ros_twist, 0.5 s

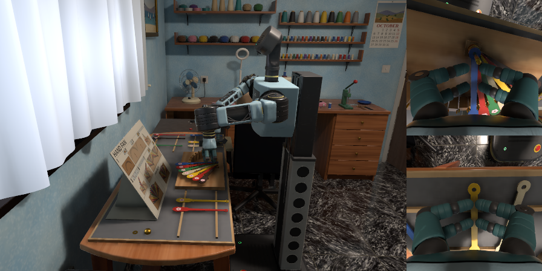R 299 -358 11, 0 0 -100, 0 100 0, 1, tips 19 -9 108, 19 9 108, -19 9 108, -19 -9 108. L 330 37 53, -3 14 -99, -19 97 14, 13, tips 19 15 109, 19 -14 109, -19 -15 109, -19 14 109. Base. Camera 320 1376 662, 3 -95 -32, -100 -3 1

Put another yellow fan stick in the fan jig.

right_twist: {linear: {x: 0.004, y: 0.068, z: 0.133}, angular: {x: 0.03, y: 0.00, z: 0.00}}
right_gripper: {position: 0.000}
right_thumb: {thumb_x: 0.000, thumb_y: -0.002, thumb_z: 0.002}
right_index: {index_x: 0.000, index_y: 0.002, index_z: 0.002}
right_middle: {middle_x: 0.000, middle_y: 0.000, middle_z: 0.000}
right_ring: {ring_x: 0.000, ring_y: 0.000, ring_z: 0.000}
left_twist: {linear: {x: -0.012, y: 0.117, z: 0.062}, angular: {x: -0.03, y: 0.00, z: -0.04}}
left_gripper: {position: 0.013}
left_thumb: {thumb_x: 0.000, thumb_y: 0.000, thumb_z: 0.000}
left_index: {index_x: 0.000, index_y: 0.000, index_z: 0.000}
left_middle: {middle_x: 0.000, middle_y: 0.000, middle_z: 0.000}
left_ring: {ring_x: 0.000, ring_y: 0.000, ring_z: 0.000}
cmd_vel: {linear: {x: 0.000, y: 0.000}, angular: {z: 0.000}}
